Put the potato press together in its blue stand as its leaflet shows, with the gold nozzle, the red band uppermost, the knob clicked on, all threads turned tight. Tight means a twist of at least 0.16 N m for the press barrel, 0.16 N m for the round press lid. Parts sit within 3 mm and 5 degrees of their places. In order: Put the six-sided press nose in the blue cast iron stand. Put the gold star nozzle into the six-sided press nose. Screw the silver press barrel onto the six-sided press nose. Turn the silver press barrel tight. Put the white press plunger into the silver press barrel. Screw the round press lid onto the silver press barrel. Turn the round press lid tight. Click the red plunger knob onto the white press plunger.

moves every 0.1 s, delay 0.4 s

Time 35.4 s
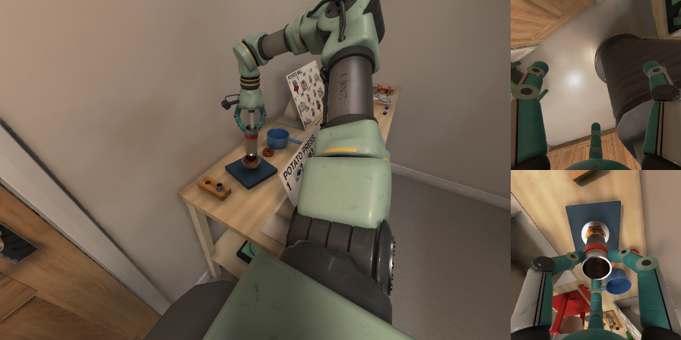C541 R494589405501600501490499599040t500473646i524514646m476515646e540509353 L425584232500600500552500585142t500582647i571459647m429459647e422475182 E441541

hold
hold
hold
hold
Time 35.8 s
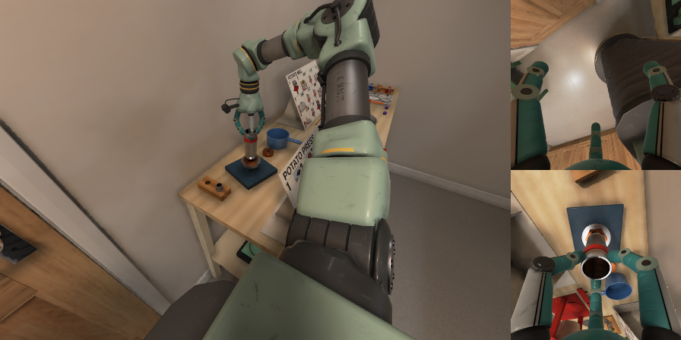C541 R494592404500600499489501599040t500473646i524514645m475515646e539511354 L425583232500600500552500585142t500582647i571459647m429459647e422475182 E441541

R501498499
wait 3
R501498498
R501500497501500500500
R500502497
R500504497
R500505497
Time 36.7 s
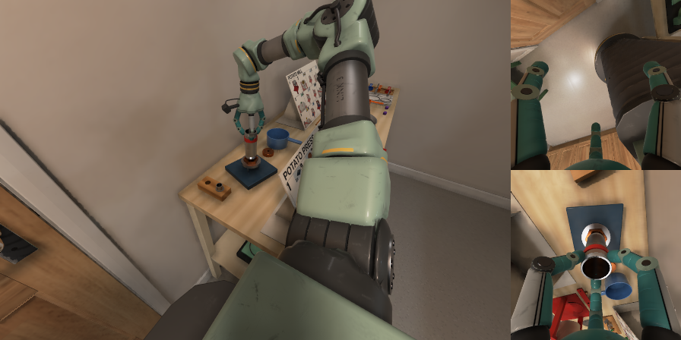C541 R494592405500600499489501599040t500473646i524514645m475515646e539512355 L425583232500600500552500585142t500582647i571459647m429459647e422475182 E441541

R500506498
R500506498
R500506498
R500505498
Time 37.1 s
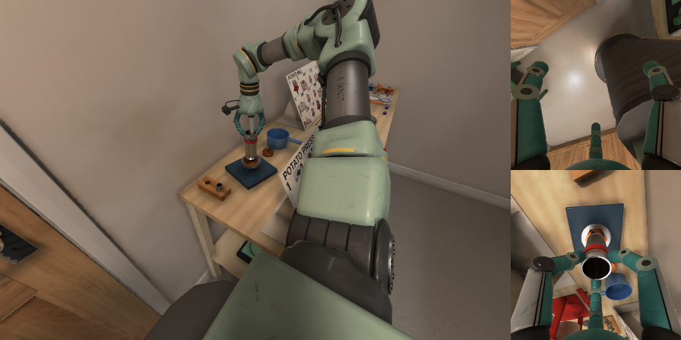C541 R494593404500600500489500599040t500473646i524514645m475515646e539512355 L425583232500600500552500585142t500582647i571459647m429459647e422475182 E441541

R500503498
hold
R501498498
hold
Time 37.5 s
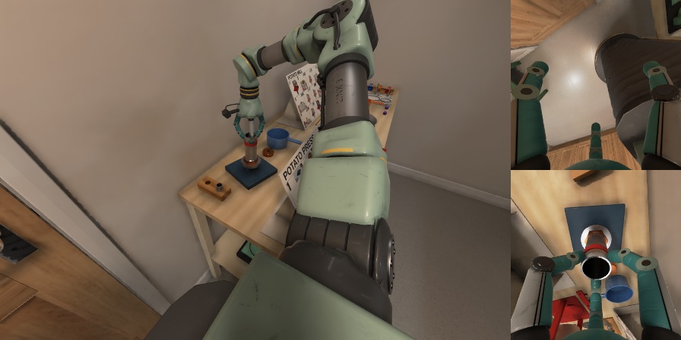C541 R494596404500600500489500599040t500473646i524514645m475515646e539513355 L425583232500600500552500585142t500582647i571459647m429459647e422475182 E441541

hold
hold
hold
hold
R500498499500506500500
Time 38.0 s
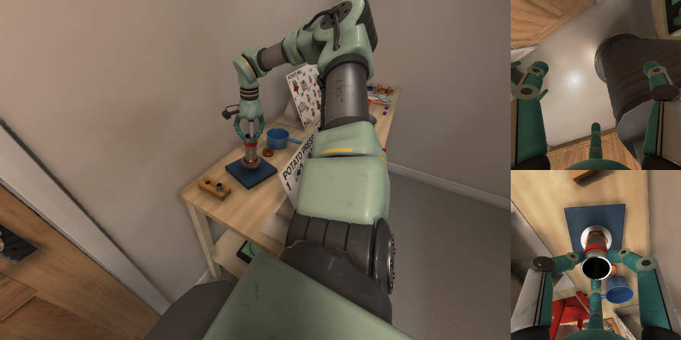C541 R494596404500600500489500599040t500473646i524514645m475515646e539513356 L425583232500600500552500585142t500582647i571459647m429459647e422475182 E441541

R500498499500513500500
R500498499500526500500
R500498499501539500500
R500498499501554500500
R500498499501565500500
R501498499500573500500
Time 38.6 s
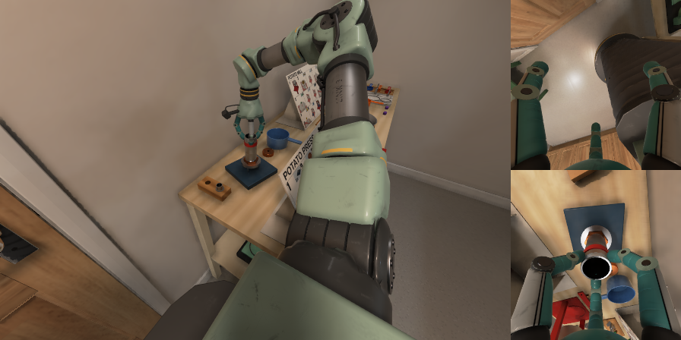C541 R494596404500600500494500600040t500473646i524514645m475515646e539513356 L425583232500600500552500585142t500582647i571459647m429459647e422475182 E441541

R501498499500576500500
R501498499500577500500
R501498499501577500500
R501498499501577500500
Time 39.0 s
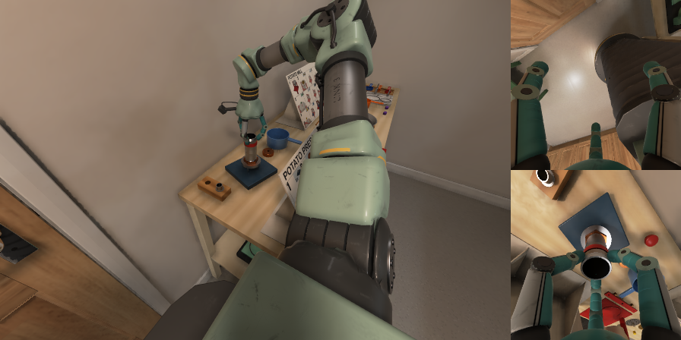C541 R494596404500600500544500590040t500473646i524514645m475515646e538512355 L425583232500600500552500585142t500582647i571459647m429459647e422475182 E441541

R501498498501577500500
R501498498500576500500
R501498498500576500500e480490496
R501498498500577500500
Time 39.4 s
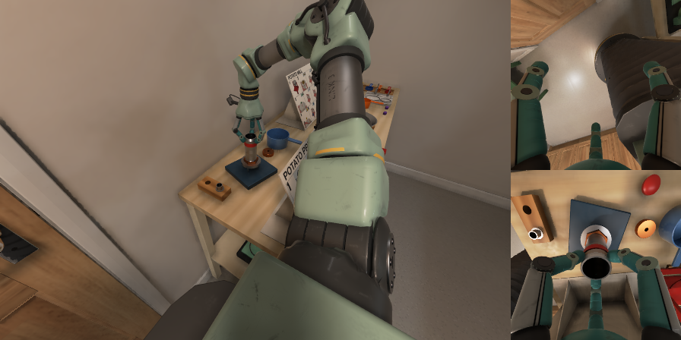C541 R494596405500600500597500526040t500473646i524514645m475515646e535509354 L425583232500600500552500585142t500582647i571459647m429459647e422475182 E441541

R501498498500577500500
R501498498500577500500
R501498498500577500500
R500499498500577500500
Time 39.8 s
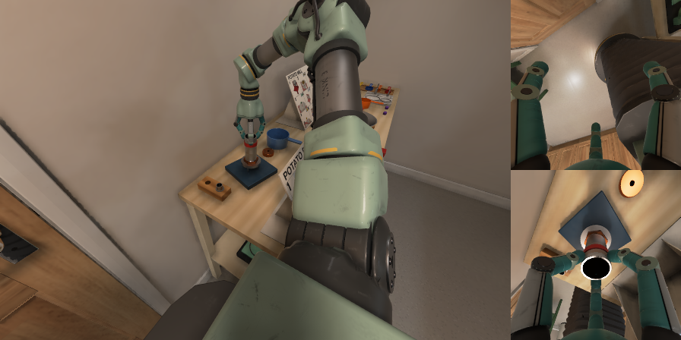C541 R494596405500600500583500445040t500473646i524514645m475515646e531506353 L425583232500600500552500585142t500582647i571459647m429459647e422475182 E441541

R500498498500577500500i482490492
R500498498500576499500e467494493
R500498498500576499500
R500498498500575500500e477498496
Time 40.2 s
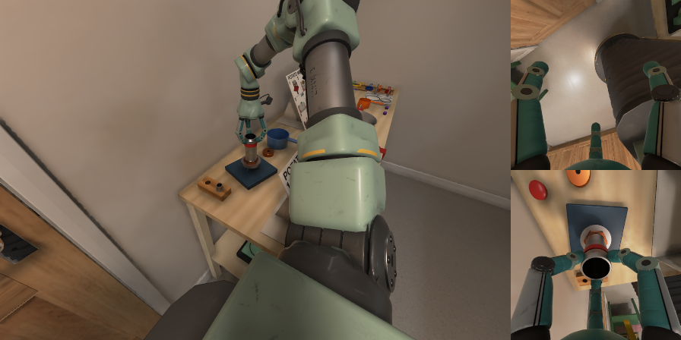C541 R494597405500600500512500401040t500473646i524514645m475515646e524502351 L425584232500600500552500585142t500582647i571459647m429459647e422475182 E441541

R500498498501575500500e487500498
R500498498500574500500e496501500
R501498498500573500500e498502501
R500498498500573500500e500502502
